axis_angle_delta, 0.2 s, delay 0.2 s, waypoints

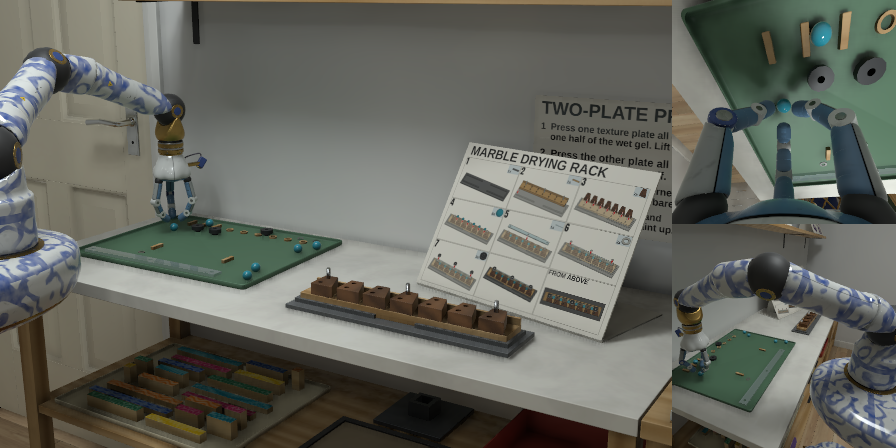R 632 119 43, -1 1 -100, -63 -78 0, 23, tips 0 -20 146, 17 9 145, -17 9 145. Base. Camera -947 -1415 597, 80 54 -26, 56 -83 -1

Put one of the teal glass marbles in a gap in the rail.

position: -0.3 0.1 -2.0; rotation: -0.11 -0.55 0.83 0.2; gripper: 1.9; thumb: 0.0 0.1 0.0; index: 0.0 0.1 0.1; middle: 0.0 0.0 0.1
base: 0.0 0.0 0.0
